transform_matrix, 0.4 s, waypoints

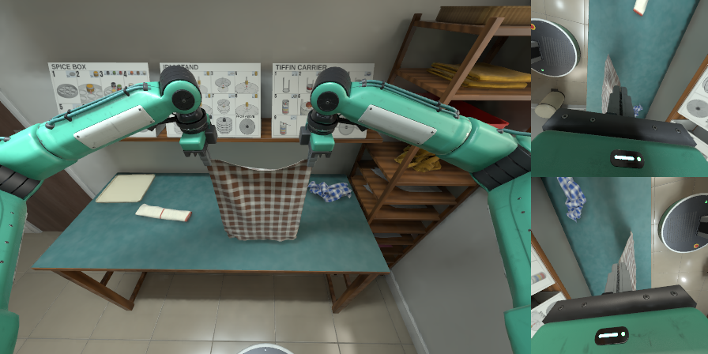R 573 -131 1268, 18 0 -98, -98 0 -18, 2. L 573 168 1270, 18 -1 -98, 98 1 18, 2. Base. Head 0 42. Camera 140 0 1599, 74 0 -67, 0 -100 0
right matrix: 0.002 -0.984 0.177 0.573 -1.000 -0.002 -0.005 -0.131 0.005 -0.177 -0.984 1.268; gripper: 0.002
left matrix: -0.003 0.983 0.183 0.573 1.000 0.006 -0.011 0.168 -0.012 0.183 -0.983 1.270; gripper: 0.002
base: 0.000 0.000 0.000
head: 0.000 0.733

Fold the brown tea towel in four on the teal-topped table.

right matrix: 0.001 -0.984 0.176 0.573 -1.000 -0.002 -0.005 -0.131 0.006 -0.176 -0.984 1.268; gripper: 0.000
left matrix: -0.004 0.983 0.182 0.574 1.000 0.006 -0.011 0.168 -0.012 0.182 -0.983 1.270; gripper: 0.000
